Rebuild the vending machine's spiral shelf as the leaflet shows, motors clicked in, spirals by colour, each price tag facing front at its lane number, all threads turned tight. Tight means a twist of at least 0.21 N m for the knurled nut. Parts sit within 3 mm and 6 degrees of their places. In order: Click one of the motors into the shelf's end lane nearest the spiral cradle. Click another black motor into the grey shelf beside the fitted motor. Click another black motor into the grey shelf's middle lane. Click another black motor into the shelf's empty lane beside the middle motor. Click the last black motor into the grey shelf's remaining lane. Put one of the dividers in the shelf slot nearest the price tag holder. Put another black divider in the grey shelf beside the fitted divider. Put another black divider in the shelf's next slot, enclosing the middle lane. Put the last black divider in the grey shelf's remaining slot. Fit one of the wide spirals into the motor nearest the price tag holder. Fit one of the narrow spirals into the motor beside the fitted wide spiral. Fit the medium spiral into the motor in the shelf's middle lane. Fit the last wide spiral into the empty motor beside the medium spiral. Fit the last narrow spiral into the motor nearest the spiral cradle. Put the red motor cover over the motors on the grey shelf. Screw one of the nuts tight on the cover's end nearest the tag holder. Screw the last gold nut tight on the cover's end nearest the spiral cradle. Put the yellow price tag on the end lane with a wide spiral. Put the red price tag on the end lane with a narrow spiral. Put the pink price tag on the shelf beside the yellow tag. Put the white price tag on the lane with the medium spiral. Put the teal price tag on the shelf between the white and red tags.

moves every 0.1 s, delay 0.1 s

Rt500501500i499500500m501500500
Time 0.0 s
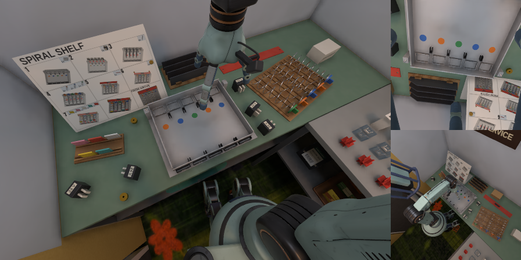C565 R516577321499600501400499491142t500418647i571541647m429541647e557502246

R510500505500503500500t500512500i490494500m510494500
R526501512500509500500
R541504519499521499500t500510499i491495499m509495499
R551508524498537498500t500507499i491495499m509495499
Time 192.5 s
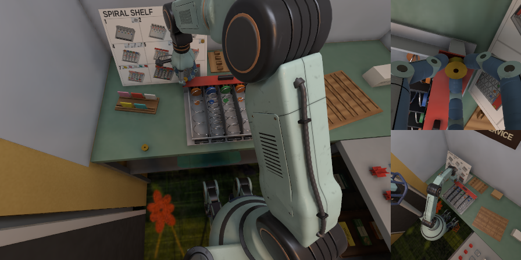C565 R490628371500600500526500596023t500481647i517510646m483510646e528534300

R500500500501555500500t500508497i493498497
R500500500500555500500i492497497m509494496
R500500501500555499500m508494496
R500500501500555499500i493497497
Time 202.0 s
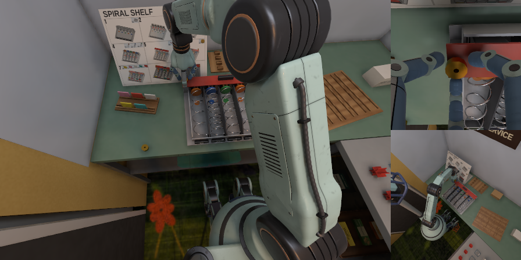C565 R490628372500600500594500467034t500475647i522513646m479513647e528534300

R500500500500441501500
R501500500500441500500
R500500500500441500500
R500500500499441501500
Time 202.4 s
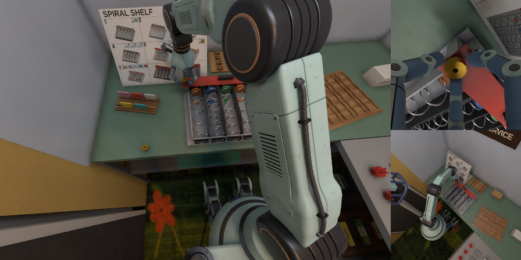C565 R490628372500600500585500552035t500475647i522513646m478513647e528534300

R500500500499441501500
R500500500500442500500
R500500500500441500500
R500500500500441501500
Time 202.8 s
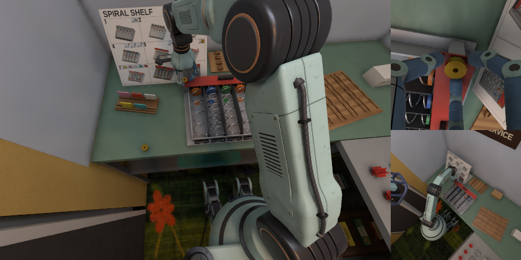C565 R490628372500600500503500600035t500475647i522513646m478513647e528534300

R500500500500441501500
R500500500500441500500
R500500500500441500500
R500500501499441500500
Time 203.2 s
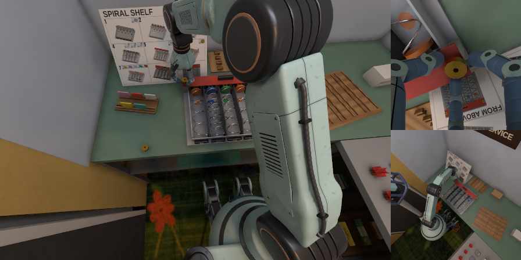C565 R490628371500600500424500566035t500475647i522513646m478513647e528534300

R500500501499442500500
R500500500500441500500
R500500499500440501500
R500500499500441501500
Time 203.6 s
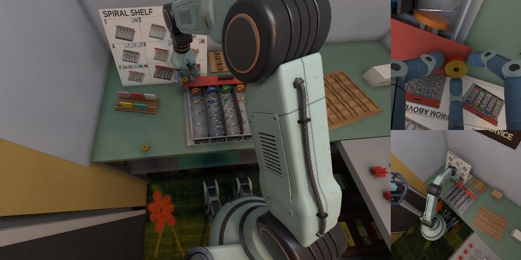C565 R490628372500600500400500494035t500475647i522513646m478513647e528534300

R500500500500442500500
R500500500500441500500
R500500500500442500500
R500500500500442500500
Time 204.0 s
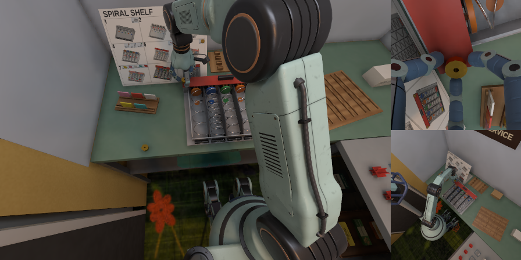C565 R490628372500600500441500419035t500475647i522513646m478513647e528534300

R500500500500441501500
R500500500500445501500t500505500i496497500m504497500
R500500500500465500500
R500500500500487500500t500505500i496498500m504497500
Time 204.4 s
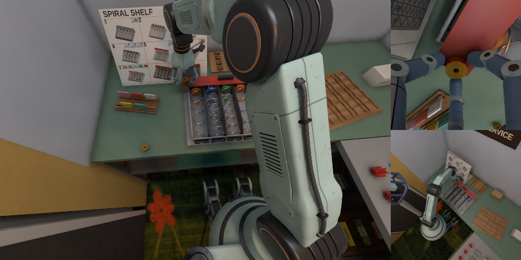C565 R490628372500600500521500402028t500478647i520511647m481511647e528534300

Rt500502499i497498499m503498499
Rt500508497i490495496m510495496
Rt500512495i485491492m516491492
hold
Ri487492493m514492492
Rt500509496i489493494m513493493
Rm512494494
Rt500508496i490494495m511494494
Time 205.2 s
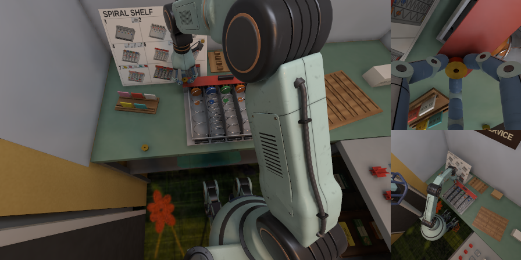C565 R490628372500600500522500403022t500481646i517510646m483509646e528534300

R500499500500504500500
R500499500500523500500m511495495
R500500500500543499500m512494494
R500500500500553499500t500509496i488494494m512492494
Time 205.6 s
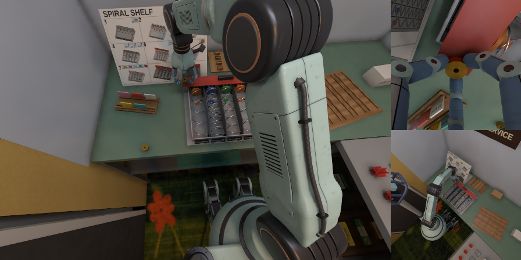C565 R490628372500600500499500400022t500481646i517509646m484510646e528534300

R500499500500555500500t500510496i487494494m512491493
R500499500500555500500i486494493
R500499500500556499500
R500500500500555499500i487494494
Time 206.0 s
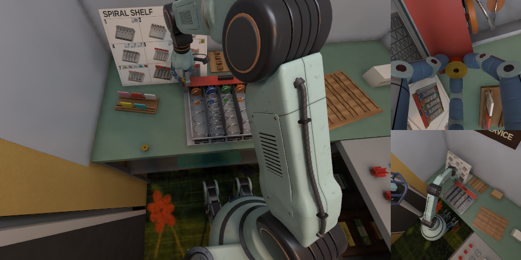C565 R490628372500600500419500441022t500481646i517509646m484510646e528534300

R500500500500555500500
R500499500500555500500t500509496m511492494
R500499500500555499500
R500500500500556499500i488495494m510492494
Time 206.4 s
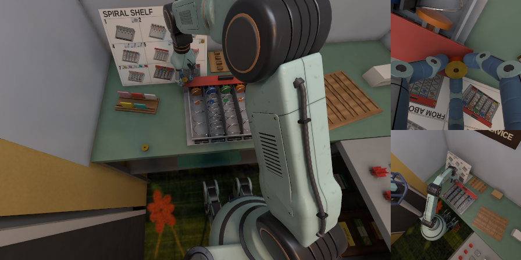C565 R490628372500600500400500509022t500481646i517509646m484510646e528534300

R500500500500555500500
R500499500501556500500
R500499500501556500500
R499499500500555500500
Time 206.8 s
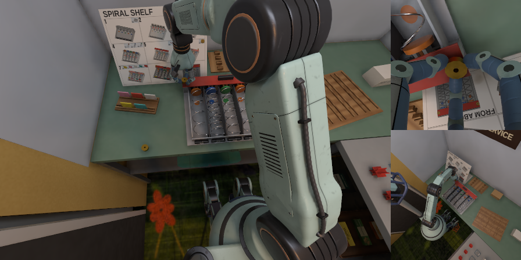C565 R490628371500600500439500580022t500481646i517509646m484509646e528534300

R500499500500555500500
R500500501500555499500
R500499500500555499500t500510495i487495494m512492493
R500499500500555500500
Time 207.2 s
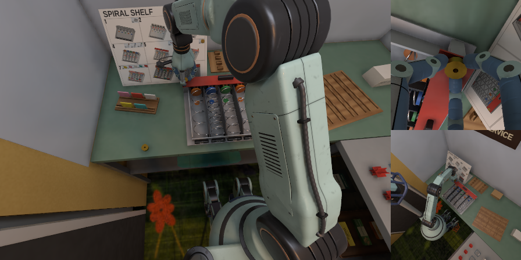C565 R490629372500600500527500596022t500481646i517509645m483509646e528534300

R500500500501556500500
R500499500501555499500t500511495i487493494m513491493
R500499500500555499500t500512495i486493493m514491492
R500499501500555500500i485492493m515491492
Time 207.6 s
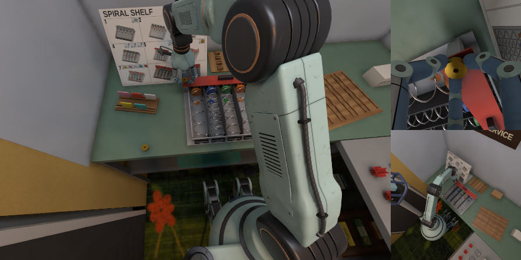C565 R490629371500600500589500545022t500481646i517509646m483509646e528534300

R500499501500556500500
R500499500501555500500i486493493
R500500500501554499500t500511495i487494493m514491492
R500500500500555499500t500510495i488494494m513491493
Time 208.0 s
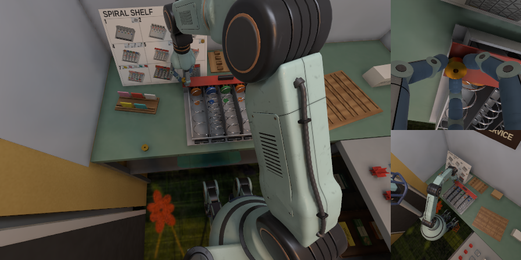C565 R490629372500600500594500465022t500481646i516509646m483509646e528534300

R500499500500552500500m512492493
R500499500500533500500t500509496i489494494m512492494
R500499500500511500500
Rt500508497i490495496m510493495
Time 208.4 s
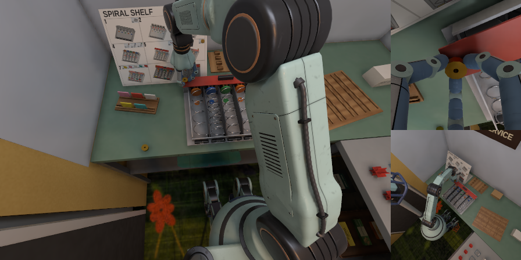C565 R490629371500600500566500425022t500481646i517509646m483509646e528534300

Rt500506498i492496497m508494496
Ri492496496
hold
Rt500503498i496498498m504497498
R500500501500499500500t500500499i500500501m501500500
R500500501500497500500t500498500i502501500m498501500
R500500500500496500500t500496500i503502500m497502500
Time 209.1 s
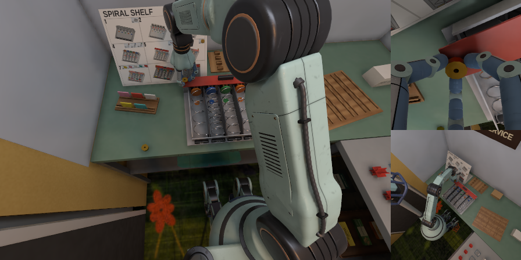C565 R490628372500600500567500426026t500480646i518511647m482511647e528534300

R500500500500483500500t500496500i503502499m497501499
R500500500500462500500
R500500500500446500500i502501500m498501500
R500500500500442500500t500499501
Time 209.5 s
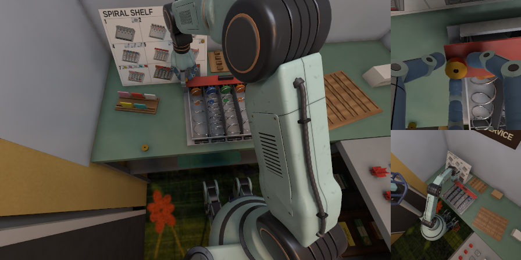C565 R490628372500600500590500457032t500476646i521512646m479511646e528534300

R500500500499441501500
R500500500499441501500
R500501500500441500500
R500500499500441500500
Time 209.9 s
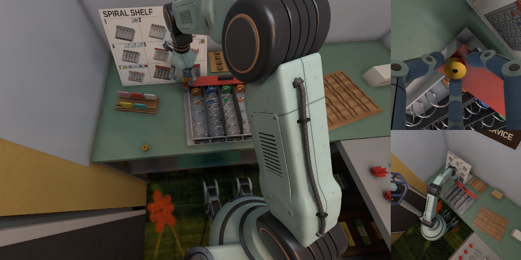C565 R490628372500600500591500542034t500475647i521512646m478512646e528534300

R500500499500440501500
R500500500500442501500
R500500501500441500500t500499500
R500500501500440500500
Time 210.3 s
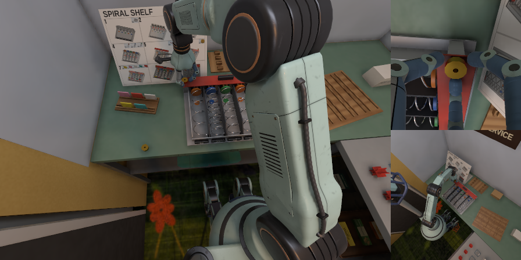C565 R490628372500600500525500597034t500475647i521512646m478512646e528534300

R500500500499441500500
R500500500499442500500
R500500500500441501500
R500500500500441501500
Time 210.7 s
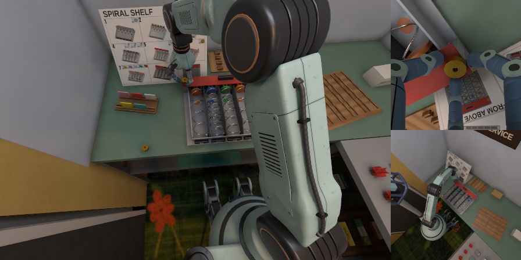C565 R490629372500600500432500573034t500474647i521512646m478512646e528534300

R500500500500441500500
R500500500500441500500
R500500500500454500500t500506500i497498501m504498501
R500500500500478500500
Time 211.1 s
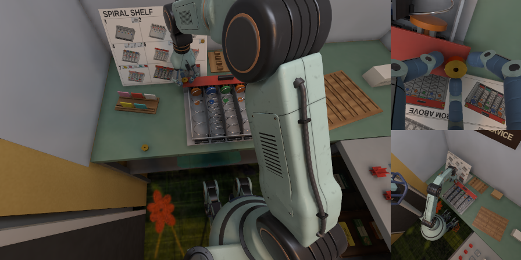C565 R490628372500600500400500507034t500474647i522512646m478512646e528534300

Rt500506500i496498500m504498500
Rt500501499i498499499
Rt500506497i493496496m508496496
Rt500511495i487492493m513493493
hold
Rt500514494i483490491m516491491
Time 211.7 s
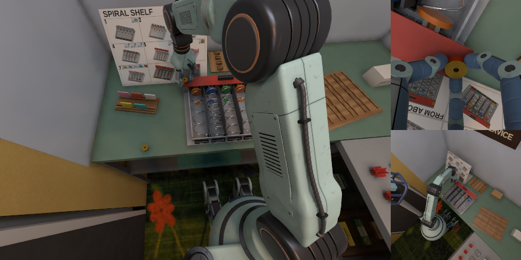C565 R490629372500600500400500496022t500481646i517510646m484509645e528534300

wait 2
R500499500500522500500i484491492m515491492
R500499500500544500500
R500499500500553500500
R500499500500554500500t500515493i481490490m517489490
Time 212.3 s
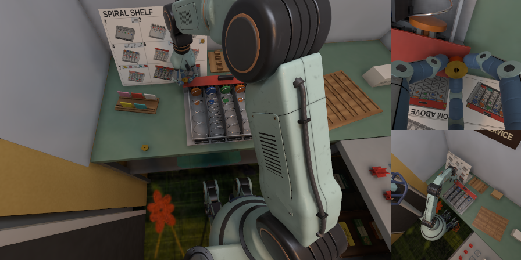C565 R490629372500600500407500537022t500481646i517509646m484509645e528534300

R499499500500553499500t500517491i479489488m519488488
R499499500500553499500i479488487
R500499500500554500500i480489488
R500499500501554500500
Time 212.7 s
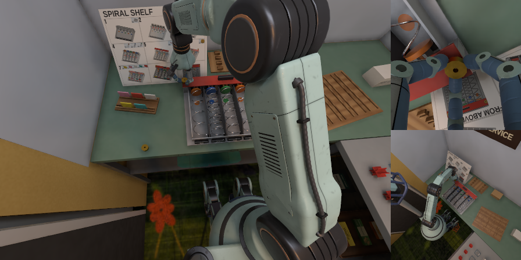C565 R490629372500600500452500588021t500481646i516509646m484508645e528534300

R499499500501553500500
R499499500500553500500
R500499501500554500500
R500499501500553499500
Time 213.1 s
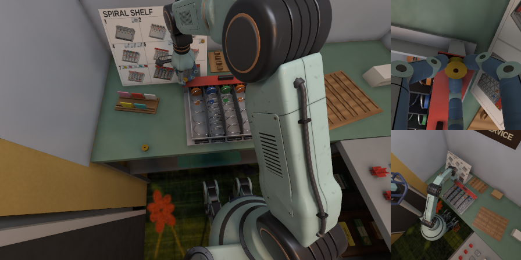C565 R490629371500600500530500595021t500481646i516510645m484509646e528534300

R499499501500553499500
R499499501501552500500
R500499501501544500500i481487488m521488487
R500499501500536500500
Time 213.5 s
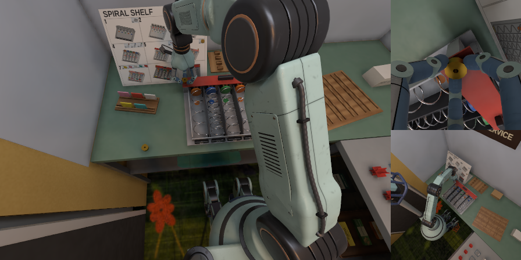C565 R490629372500600500589500545021t500482646i516510645m483509646e528534300

R500499501500529500500
R500499501500525500500
R500499501500522499500
R500499501500520499500
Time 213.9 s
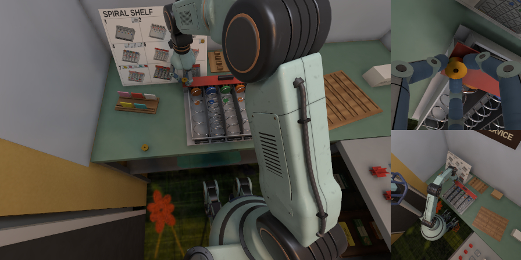C565 R490629371499600500600501500021t500482646i516509645m484509646e528534300

R500499501501518500500
R500499501501516500500
R500499501500515500500
R500499501500514500500i479490488m519485487
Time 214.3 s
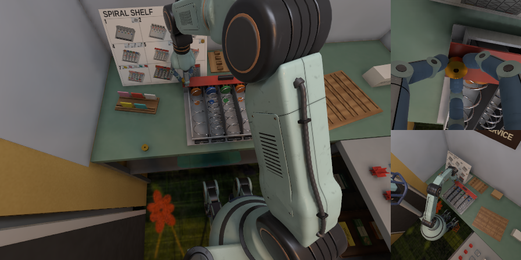C565 R490629371500600500596500473021t500482646i517508646m485510646e528534300

R500499501500514500500
R500499501500516500500
R500499501500526500500
R500499501500533499500
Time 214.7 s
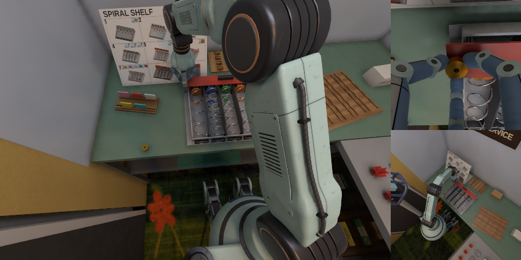C565 R490629371500600500588500452021t500482646i518508646m485510646e528534300

R501499501500523499500i477491488m518483487
R501499501500509500500i476493487m516481487
hold
Ri477495488m516479487
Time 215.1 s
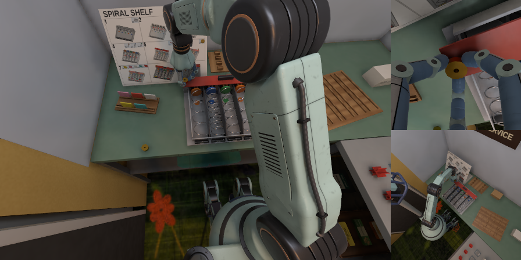C565 R490629372500600499568500427022t500482646i518506645m486512646e528534300

hold
Ri477496489m516478487
hold
R500498500
Rt500516492i477497489m517479486
hold
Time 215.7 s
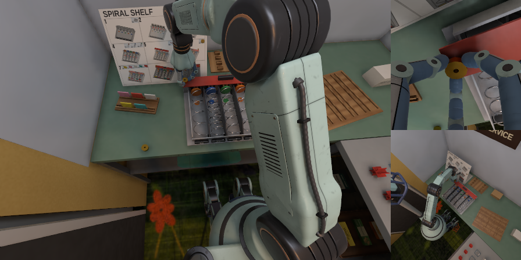C565 R490629372500600499569500427021t500482646i517507646m482507646e528534300

Rt500515493i477497489m520487487
hold
Rt500507497i489497496m511494495
R500499499500499500500t500499500i500499500m500499500
R500499499500498500500t500498500i502501500m498500500
R500499500500497500500t500496500i503502500m496501500
R500500500500489500500i502503499
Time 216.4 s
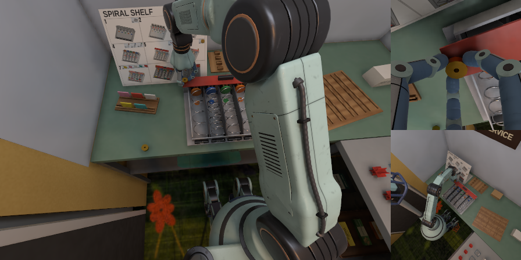C565 R490628372500600499570500429025t500480646i520507647m480506646e528534300

R500500500500476500500m498501500
R500500500500466500500t500498500i501502500m499503500
R500500500500464500500t500498500i501502500m500504500
R500500500500472501500t500504501i497500501m506502501
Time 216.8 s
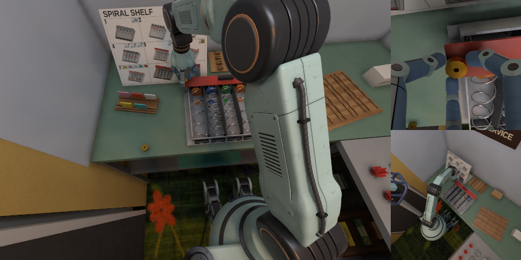C565 R490628372500600500589500454031t500477646i521510646m477507646e528534300

R500500500500486501500t500504501
Rt500504500i496499500m505499500
Rt500503500i496498500m502500499
Rt500506497i494497497m508496496
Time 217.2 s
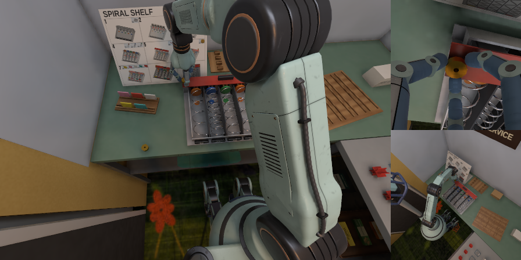C565 R490628372500600500598500479026t500480647i518510647m481510647e528534300

Rt500509496i490495495m512494494
Rt500510495i488493494m515492493
hold
Rt500510496i488493494m515492493
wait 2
R500500500500509500500i488494494
R500500500500517499500
R500500500500520499500
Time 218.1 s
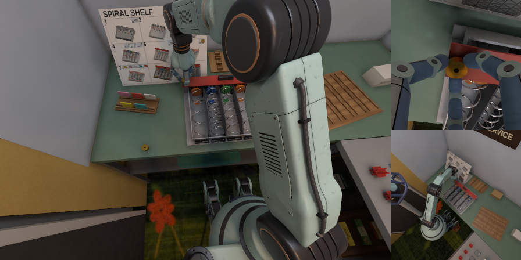C565 R490628372499600500596500473022t500482646i517509646m483509647e528534300

R500500500500520500500t500509496i488496495m512491494
R501499500500526500500i486496494m511490493
R501499501500531500500t500510495i484497493m512487492
R501500500500521500500t500512494i482498492m512485491
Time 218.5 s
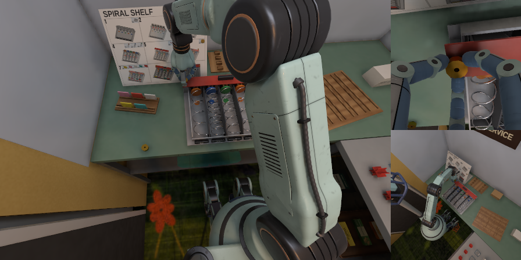C565 R490628371500600499579500439022t500482646i519506646m486513646e528534300

R501500500500508500500i481500492m511482491
R500499500t500513494i482502493m511481491
Ri482502493m511480490
Rt500510496i488497495m512487493
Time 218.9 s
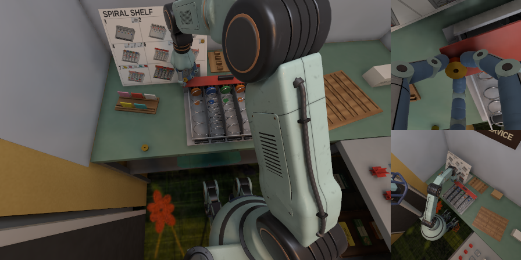C565 R490628372499600499571500429022t500482646i518505645m486514646e528534300

Rt500503498i495500498m503494498
Rt500499500i501500500m499500500
Rt500497500i502502500m497501500
Rt500496500i503503500m496502500
hold
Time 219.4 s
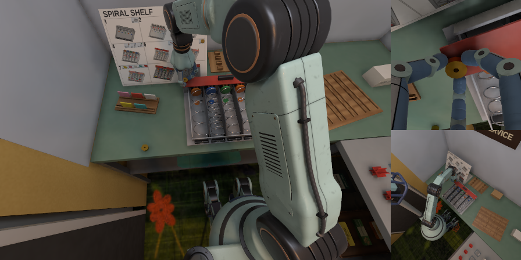C565 R490628372499600499570500429028t500478646i520506645m483515647e528534300

hold
Rt500498500i501503501m497499500
Ri500504501m497497500
Ri500504501
Rm498498500
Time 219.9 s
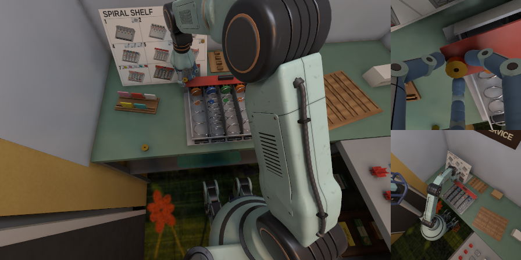C565 R490628372500600499570500429033t500476646i522509646m480515647e528534300

Rt500499500i501502500
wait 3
R500501500
hold
hold
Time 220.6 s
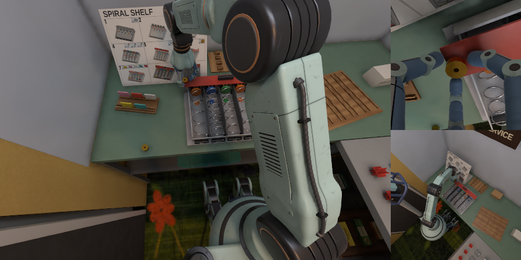C565 R490628372500600499570500429035t500474646i522512646m478513647e528534300

hold
R500490500
R499480498500499500500
R494474488501494500500
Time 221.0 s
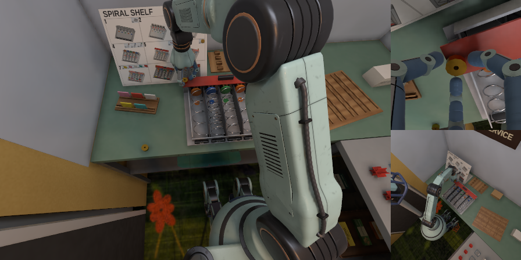C565 R490626372500600499570500429035t500474646i522512646m478513647e528534300

R487474476500486500500t500496500i504503500m496502500
R481481464500471500500
R477490456500458500500
R475496453499452500500
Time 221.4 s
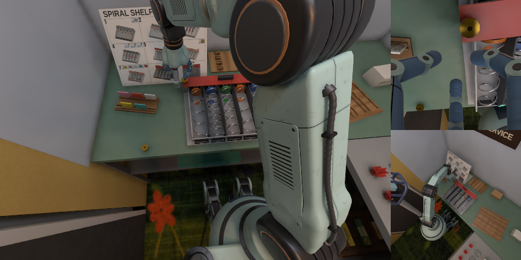C565 R484617359500600501589501455042t500471646i525515646m475515647e528526292

R475499454499450500500
R475500454499450500500
R476500454499450500500
R476501454499450501500
